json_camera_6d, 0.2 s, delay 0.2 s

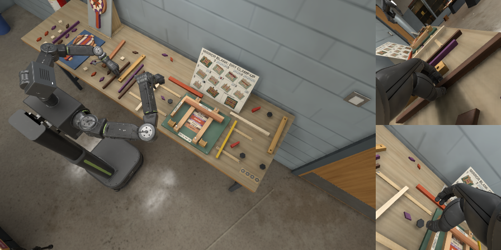R -188 -256 1335, 0 40 92, 56 -76 33, 46, tips 13 10 104, 20 69 105, 6 69 105, -8 34 56, -18 33 50. L -548 -388 1623, 14 48 87, -80 -46 39, 7, tips 13 -29 104, 20 -49 105, 6 -49 105, -8 -35 48, -18 -35 43. Base. Camera 1355, 0 -39 -92
{"right": {"position": [-0.188, -0.256, 1.335], "rotation": [-0.827, -0.516, 0.223, 0.562, -0.760, 0.327], "gripper": 0.046, "thumb": [0.013, 0.010, 0.104], "index": [0.020, 0.069, 0.105], "middle": [0.006, 0.069, 0.105], "ring": [-0.008, 0.034, 0.056], "little": [-0.018, 0.033, 0.050]}, "left": {"position": [-0.548, -0.388, 1.623], "rotation": [-0.586, 0.745, -0.319, -0.798, -0.461, 0.387], "gripper": 0.007, "thumb": [0.013, -0.029, 0.104], "index": [0.020, -0.049, 0.105], "middle": [0.006, -0.049, 0.105], "ring": [-0.008, -0.035, 0.048], "little": [-0.018, -0.035, 0.043]}, "base": [0.000, 0.000, 0.000]}

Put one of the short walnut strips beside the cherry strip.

{"right": {"position": [-0.188, -0.256, 1.335], "rotation": [-0.827, -0.516, 0.223, 0.562, -0.760, 0.327], "gripper": 0.046, "thumb": [0.013, 0.011, 0.104], "index": [0.020, 0.069, 0.105], "middle": [0.006, 0.069, 0.105], "ring": [-0.008, 0.034, 0.055], "little": [-0.018, 0.034, 0.050]}, "left": {"position": [-0.524, -0.403, 1.570], "rotation": [-0.434, 0.820, -0.373, -0.900, -0.378, 0.216], "gripper": 0.000, "thumb": [0.015, -0.048, 0.096], "index": [0.018, -0.039, 0.101], "middle": [0.005, -0.039, 0.100], "ring": [-0.008, -0.036, 0.047], "little": [-0.018, -0.035, 0.043]}, "base": [0.000, 0.000, 0.000]}
